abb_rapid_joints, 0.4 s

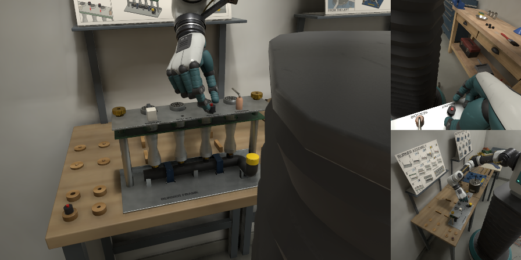R joints -14 66 118 106 -82 -49, 244 -303 200, -39 9 -92, 21 98 1, 18, tips 15 23 124, 15 70 125, 6 43 74, -10 41 66, -21 39 60. Torso joints 462. Base. Camera 156 217 393, 20 -88 -44, -98 -21 -2
MoveAbsJ [-13.7,66.5,117.8,105.6,-82.2,-48.6], vmax, fine, tool0;
g_MoveTo 18.3;
Set_thumb [15.1,23.0,124.3];
Set_index [15.3,69.8,125.0];
Set_middle [6.1,42.9,73.7];
Set_ring [-10.3,40.7,65.6];
Set_little [-21.3,39.2,59.6];
Set_torso [462.3];
Set_base [0.0,0.0,0.0];

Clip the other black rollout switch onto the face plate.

MoveAbsJ [-1.7,53.2,121.3,96.7,-91.9,-33.9], vmax, fine, tool0;
g_MoveTo 17.7;
Set_thumb [15.1,24.0,124.3];
Set_index [15.4,69.6,125.0];
Set_middle [6.0,43.1,74.0];
Set_ring [-10.4,40.8,65.4];
Set_little [-21.6,39.3,59.0];
